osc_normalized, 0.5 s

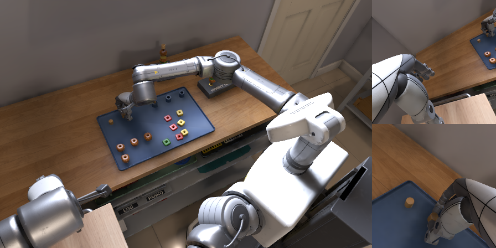R 703 135 23, 0 14 -99, 100 -2 0, 4, tips 17 36 122, 19 65 124, 7 47 74, -11 44 67. L 360 505 324, 0 0 -100, -100 0 0, 104, tips 9 10 133, 25 -112 135, 6 -113 135, -11 -113 131. Camera 33 485 967, 39 -45 -80, -69 -72 6

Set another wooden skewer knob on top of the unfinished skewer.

[-0.138, -0.246, 0.525, 0.000, 0.000, 0.000, 1.00, 0.000, 0.000, 0.000, 0.000, 0.000, 0.000, 0.000, 0.000, -0.023, 0.000, 0.007, -0.021, 0.000, 0.000, 0.000, 0.000, 0.000, 0.000, -1.00, 0.000, 0.000, 0.000, 0.000, 0.000, 0.000, 0.000, 0.000, 0.000, 0.000, 0.000, 0.000]
